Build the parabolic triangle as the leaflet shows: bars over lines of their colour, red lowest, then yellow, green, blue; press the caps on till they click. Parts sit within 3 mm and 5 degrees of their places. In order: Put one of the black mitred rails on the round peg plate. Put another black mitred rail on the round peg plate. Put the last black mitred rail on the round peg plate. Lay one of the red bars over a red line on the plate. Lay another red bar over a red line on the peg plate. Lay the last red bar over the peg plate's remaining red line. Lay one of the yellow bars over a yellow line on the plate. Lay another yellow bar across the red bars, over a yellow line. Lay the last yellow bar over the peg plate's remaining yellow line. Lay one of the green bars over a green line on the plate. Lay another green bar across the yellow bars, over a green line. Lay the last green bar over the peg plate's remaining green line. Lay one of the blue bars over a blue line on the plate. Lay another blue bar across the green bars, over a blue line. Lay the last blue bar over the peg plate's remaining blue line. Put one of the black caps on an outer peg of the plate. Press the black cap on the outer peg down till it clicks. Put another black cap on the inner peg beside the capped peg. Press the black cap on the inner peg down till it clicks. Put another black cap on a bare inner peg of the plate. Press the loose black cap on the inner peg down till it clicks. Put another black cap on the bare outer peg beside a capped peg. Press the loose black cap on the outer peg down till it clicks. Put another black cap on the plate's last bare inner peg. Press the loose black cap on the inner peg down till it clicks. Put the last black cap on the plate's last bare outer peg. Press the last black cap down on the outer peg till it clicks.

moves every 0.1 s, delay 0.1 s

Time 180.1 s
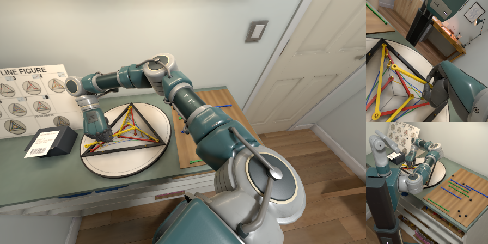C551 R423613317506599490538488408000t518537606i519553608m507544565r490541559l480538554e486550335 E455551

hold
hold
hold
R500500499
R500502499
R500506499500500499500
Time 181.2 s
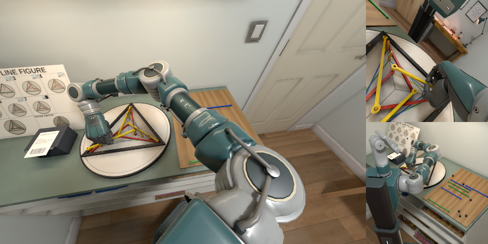C551 R422620317506599490539489409000t517537606i519553608m507544565r490541559l480538554e483554333 E455551

R500504499
R500504499
hold
R500501499
hold
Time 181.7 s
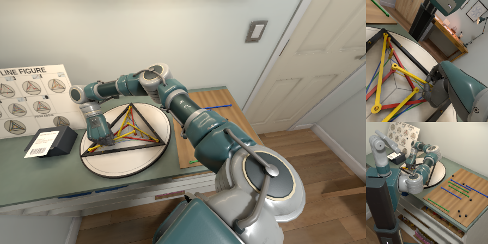C551 R422622318506599491539489409000t518537606i519553608m507544565r490541559l480538554e482556333 E455551

hold
R500498499
R500497499
R500494498
R501493498
R501495498499500501500
R501499499499501502500
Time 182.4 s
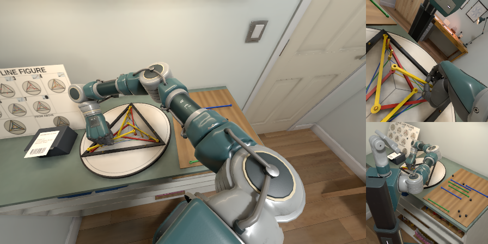C551 R422620317506599491539489409000t517537606i519553608m507544565r490541559l480538554e483555333 E455551

hold
R500501499500500501500
R500502498
R500503498
R500504498
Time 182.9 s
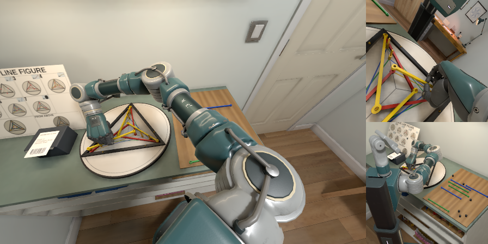C551 R422620317504599490539489409000t517537606i519553608m507544565r490541559l480538554e484555334 E455551

R500504499
hold
hold
hold
R501504499e498501499
R501508499e497502498
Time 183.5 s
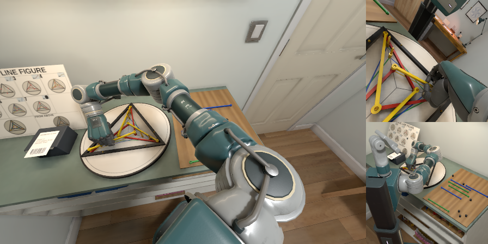C551 R422622317504599489539489409000t518537606i519553608m507544565r490541559l480538554e484556334 E455551

hold
R500502499
hold
hold
Rt501509495i502491495
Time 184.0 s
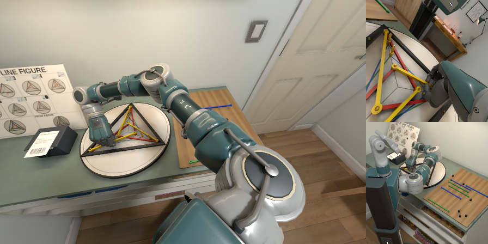C551 R422624318504599489539489409000t517537606i519553608m507544565r490541559l480538554e483556333 E455551

Rt500499500i500499500
Ri500501500
Rt500498500i498502500
Rt500498500i499503500
Rt500497500i499503500
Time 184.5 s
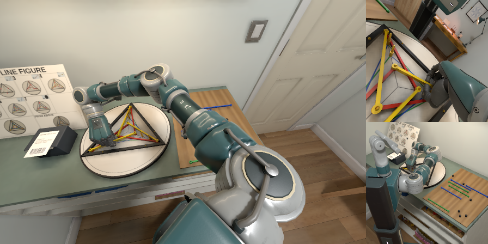C551 R422624318504599489539489409000t517535606i520554609m507544565r490541559l480538554e483556333 E455551

R500499498t500494501i499508499m500500503r500500502l500500502
Rt500497500i499506499m500500506r500499504l500500503
Rt500499500m500500506r500499504
Rt500501500m499500505r500500504
Rm499500504l500500501
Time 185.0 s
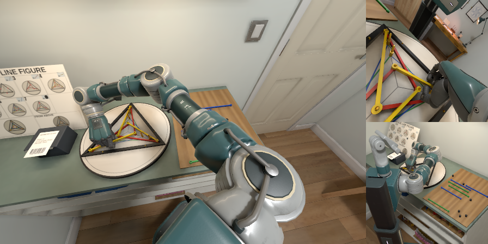C551 R422624317504599489539489409007t517531606i518562608m507543570r490540562l479538557e483556333 E455551

Rr500500502l500500501
Rr500500502l500500501
Rl500500501
Rl500501501
R500497499
R500493499l500501501
R500487498
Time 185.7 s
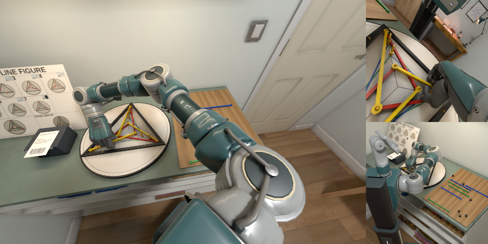C551 R422624317504599489539489409006t517532606i518562608m506543574r491540566l479539559e483556333 E455551

R501480498
R501475498
R501472498e502486501
R505479498500501500500e507486503
R513492496
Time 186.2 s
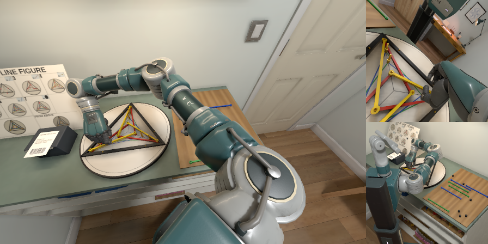C551 R422614317504599490539489409006t517532606i518562608m506543574r491540566l479539559e485552334 E455551

R527503495500502500500
R540502493500503500500
R550499491500504500500e552496520
R553498489499505500500e555495517
R553499489499505499500e555496513
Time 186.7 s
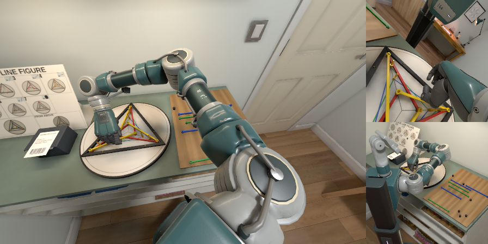C551 R437612315503599490535490407006t517532606i518563608m506543574r491540566l479539559e502548342 E455551

R553501489499504499500e554498509
R553501490500504499500e554499505
R553501490500504499500e554499501
R553502490499504499500e554500498
R553503490499504499500
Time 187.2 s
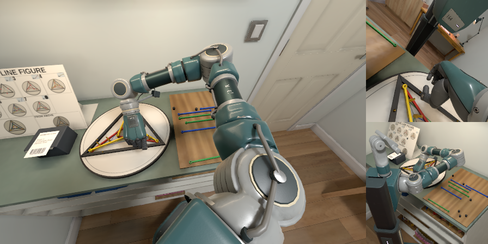C551 R464612310503599490528490404006t517532606i518563608m506543574r491540566l479539559e530546346 E455551

R552505490500504500500
R553506490500504500500
R553506490499504499500
R553506490499504499500
R552507490500504499500
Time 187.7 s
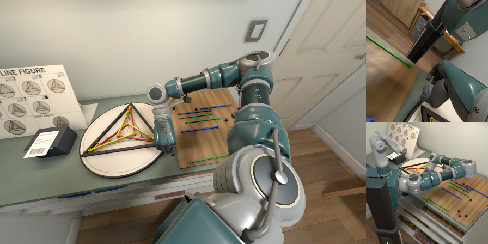C551 R491614306502599489521489403006t517532606i518563608m506543574r491540566l479539559e559550340 E455551

R553507490500504499500
R553507489500504499500
R552508490500504499500
R544508491500504499500
R532508493e528509466
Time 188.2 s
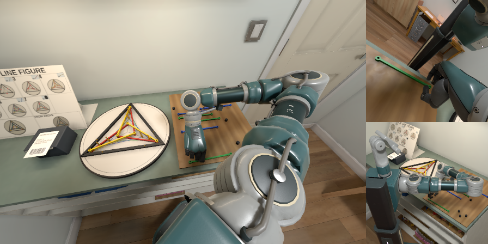C551 R518618302501599489513489401006t517532606i518563608m506543574r491540566l479539559e587555321 E455551

R519505496e516507479
hold
R501501499
hold
hold
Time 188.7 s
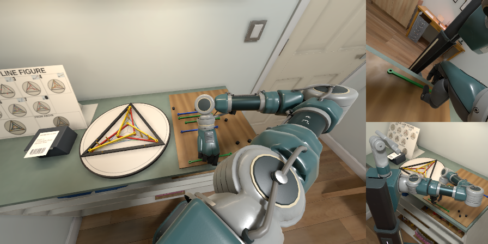C551 R527621300502599489511489401006t517532606i518563608m506543574r491540566l479539559e595558311 E455551

R504506501500501500500
R507513502
R506515501
R502512500
R500509500
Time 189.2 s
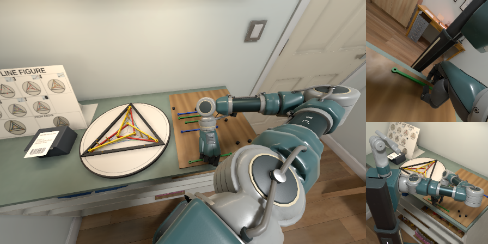C551 R529625301502599489510489401006t517532606i518563608m506543574r491540566l479539559e596557311 E455551

R499507500
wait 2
Rt500500501
hold
Rt500502501i500497500
Rt500504501i500495500
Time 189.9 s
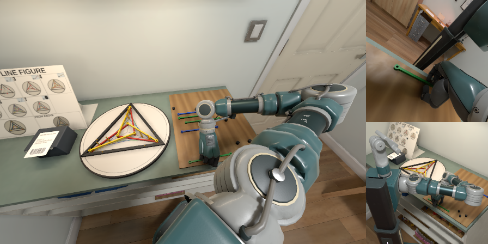C551 R529628301502599489510489401006t518532606i518563608m506543574r491540566l479539559e595557312 E455551

hold
Ri501495500
Ri501495500
Rt500502500i501495500
Rt500502500i500495500
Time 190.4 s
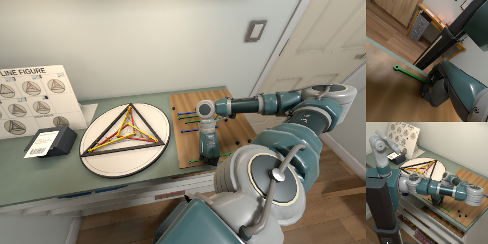C551 R529628301501599489510489401000t518535606i519556608m506543574r491540566l479539559e595557311 E455551

Rt500499500i500499500
Rt501505497i501494496m500500499r499500499l500500499
Rt502512493i503488492m500500497r500500497l500500497
Rt502517489i503484488l501500497
Rt502517490m500500497r500500497
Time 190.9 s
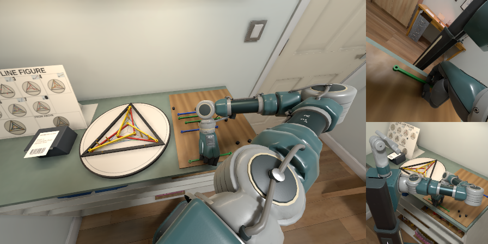C551 R529628301502599489510489401000t518536605i519553608m506543572r490540564l478539558e595557312 E455551

Rt503518490i504484489m500500497r500500497l501501498
Rt502518490m500500497l500500498
Rm500500497r500500497l500500498
Ri504483488m500500497l501498499
hold
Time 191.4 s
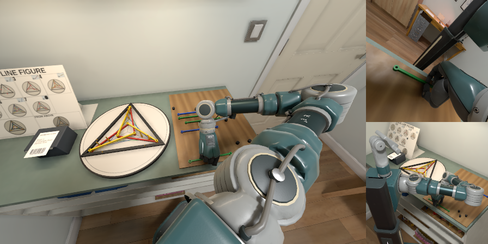C551 R529628301502599489510489401000t517536606i519553608m506543568r490540560l479540554e595557312 E455551

hold
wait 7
R499498499
R499495498
R499492498
R500489499
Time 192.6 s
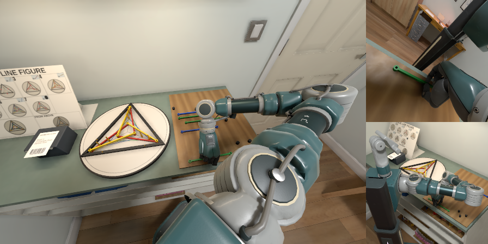C551 R529626301502599489510489401000t517537606i519553608m506543566r491540559l480538554e596557311 E455551

R500487500
R500486499
R499487499
R499488498
R499493499
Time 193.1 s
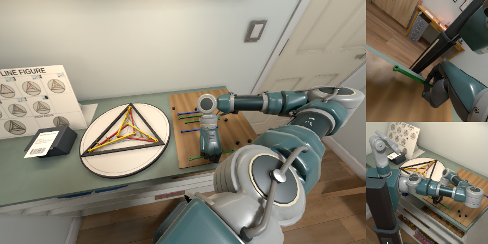C551 R529620301502599489510489401000t517537606i519553608m506543566r491540559l480538554e597557309 E455551

hold
hold
hold
R491497501500501500500
R481494503
R466492507500502500500
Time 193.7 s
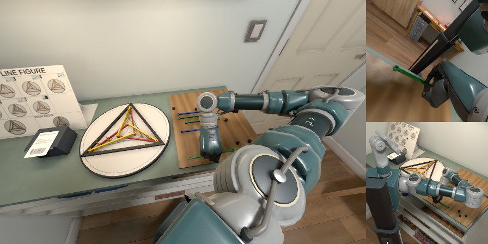C551 R528619301502599489510489401000t517537606i519553608m506543566r491540559l480538554e596557310 E455551

R455492509
R449493511500502500500
R448494511500502500500
R448494510501502500500e453489533
R449495510501502500500e451488530
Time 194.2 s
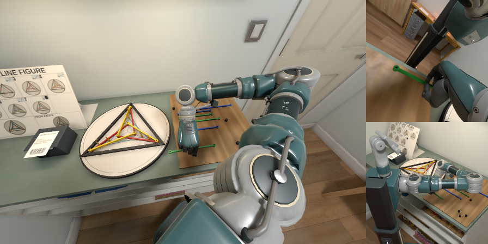C551 R507615306502599488507488401000t517537606i519553608m506543566r491540559l480538554e578553329 E455551

R449495510500502500500e453488525
R449496510500503501500e454491520
R449495510
R450495510501502500500
R450496510500502500500
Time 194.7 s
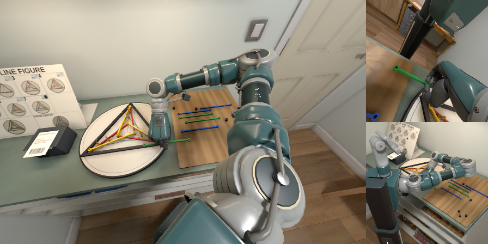C551 R481612311502599488503488401000t517537606i519553608m506543566r491540559l480538554e553547342 E455551

R450497510500502501500e453497508
R450498509500502501500e454496505
R449499509501502500500
R450500509501502500500
R453500509501502501500
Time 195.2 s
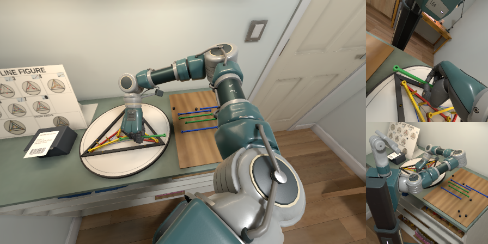C551 R455612317502599488500488401000t517537606i519553608m506543566r491540559l480538554e528546346 E455551

R464503507
R477505504500501500500e476504497
R489504502e486501498
R496501500
R499500499501500501500
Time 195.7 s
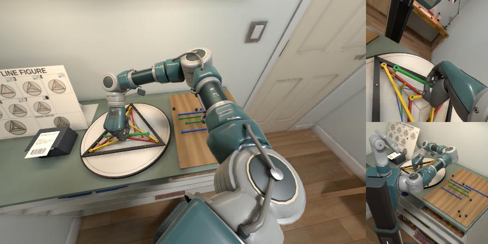C551 R439614320502599487498487401000t517537606i519553608m506543566r491540559l480538554e512549344 E455551

R500499499
hold
hold
R500501499500501500500
R500503499500501499500
R500503499
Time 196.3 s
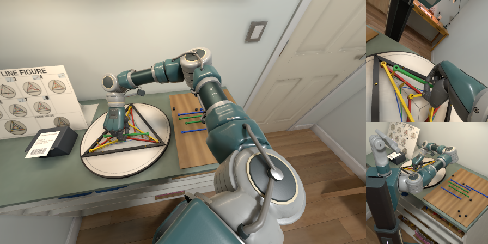C551 R438615320501599488497488401000t517537606i519553608m506543566r491540559l480538554e512549344 E455551

R500503499
R501503498
R501504498
R500505499
R500505499
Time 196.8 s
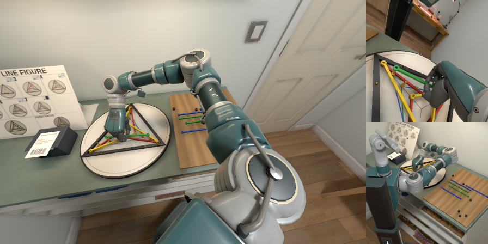C551 R438616320502599488497488401000t517537606i519553608m506543566r491540559l480538554e512550344 E455551

hold
hold
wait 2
R500499499
R500497499
R500495499
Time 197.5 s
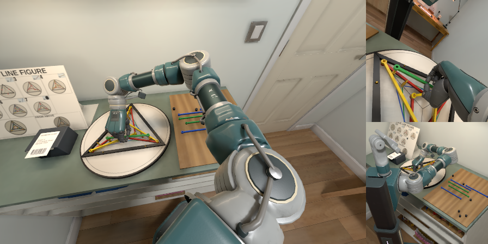C551 R438618320502599488497488401000t517537606i519553608m506543566r491540559l480538554e512551344 E455551

R500493498
R500495498500501502500
R500498498
R501501499500500502500
hold
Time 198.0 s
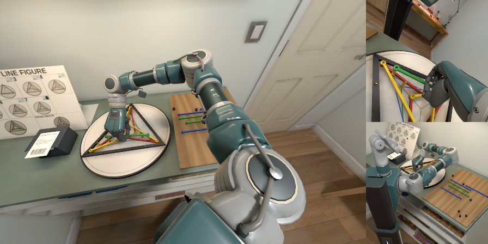C551 R438616320500599488496488401000t517537606i519553608m506543566r491540559l480538554e513550345 E455551

R500502499
R500504498
R500505498
R500504499
R500502499
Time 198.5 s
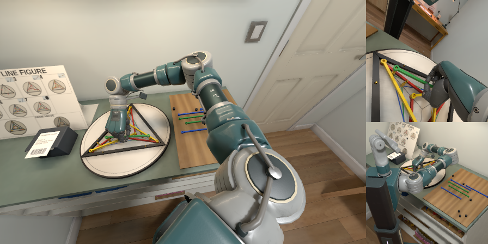C551 R438618320500599488497488401000t517537606i519553608m506543566r491540559l480538554e513551345 E455551

hold
hold
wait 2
R500504499
R500508499
R500511499
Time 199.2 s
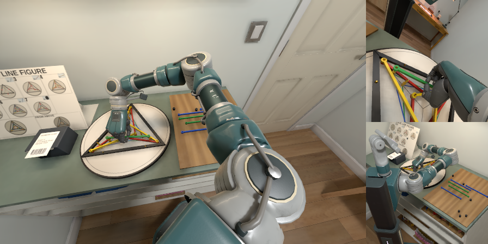C551 R438619320500599488497488401000t517537606i519553608m506543566r491540559l480538554e513552345 E455551

R500510499
R500506499e498500500
hold
hold
hold
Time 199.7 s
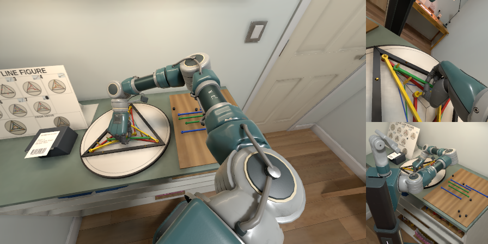C551 R438622321499599488497488401000t517536606i519553608m506543566r491540559l480538554e512553345 E455551

Rt501509495i502491494
Rt500499500i500499500
Ri500501500
Rt500498500i500502500
Rt500498500i500503500
Rt500497500i499503500
R500500498t500495501i499507500m500500502r500500502l500500501
Rm500501504r500501503l500500503
Ri500504499m500500504r500500504
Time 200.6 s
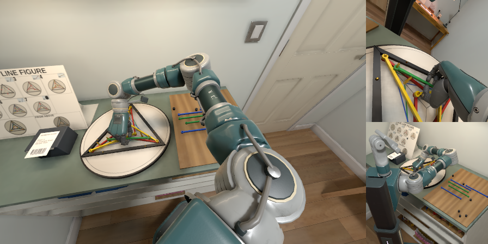C551 R438622320499599488497488401004t517533606i518560608m506543567r491540560l479538555e512553345 E455551

Rt501497501m500501504r499501503
Rm500500502r499500502l500500501
Rm500500502r500500502l500500501
Rm500500502r500500502
Rt500497501m500500502l500501501
Rm500500502
R501498499l500501501
R501494499t500498502
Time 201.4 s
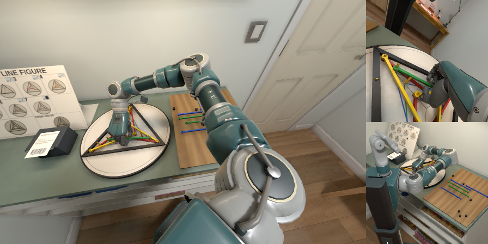C551 R438622320499599488497488401008t518530606i518562608m506544573r490541566l479539559e512553345 E455551

R504487500
R512480503501500500500t500503500
R524478507502500500500
R538480512503500500500t500503499e537487503
R547485516503500500500e545488501
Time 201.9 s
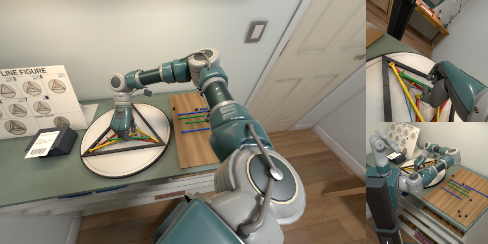C551 R445615323499599490497490401007t518531607i518562608m506543574r490541566l479539559e519550345 E455551

R549490517503499500500e546493499
R549495516e544498497
R549500516503499499500
R549502517503498499500
R549503516503498499500
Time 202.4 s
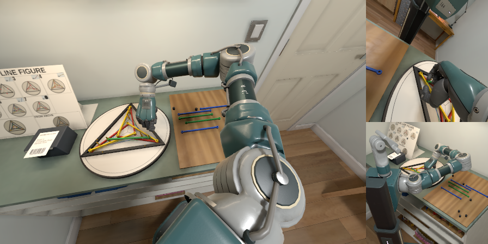C551 R470611332499600495498495400006t518532606i518562608m506543574r490541566l479539559e542546344 E455551

R548504516503498500500
R549505516503498500500e538503487
R549505517503498499500
R549505517504498499500
R549507517504498499500
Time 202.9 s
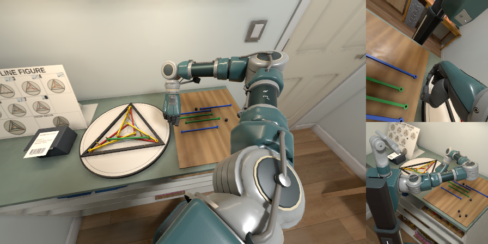C551 R495613342499600500502500400006t518532606i518562608m506543574r490541566l479539559e562548338 E455551

R549508516503497500500
R548509516503497500500
R548510516503497500500
R542511514503498499500
R530511510502498499500
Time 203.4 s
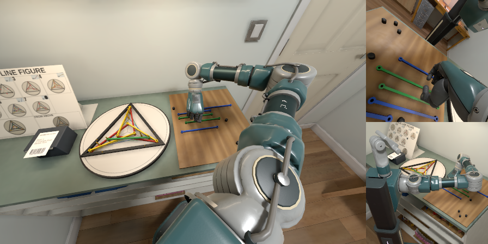C551 R520618351498600506506506400006t518532606i518562608m506543574r490541566l479539559e578552329 E455551

R517508505
R507504502
hold
R499500499501500500500
hold
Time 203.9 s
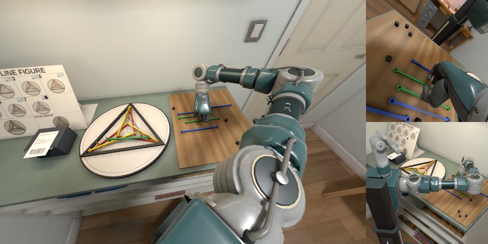C551 R526621354498600507507507401006t518532606i518562608m506543574r490541566l479539559e582554326 E455551

R500499498
hold
R500502497
R500509496
R500514495
R500513497
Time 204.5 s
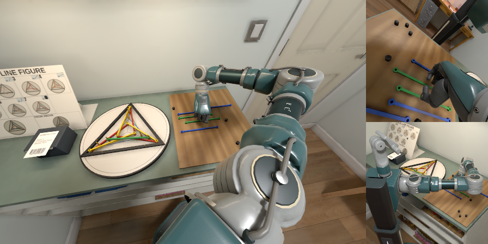C551 R526623353498600508507508401006t518532606i518562608m506543574r490541566l479539559e582554326 E455551

R500510498
R500507499
R500505499
hold
hold
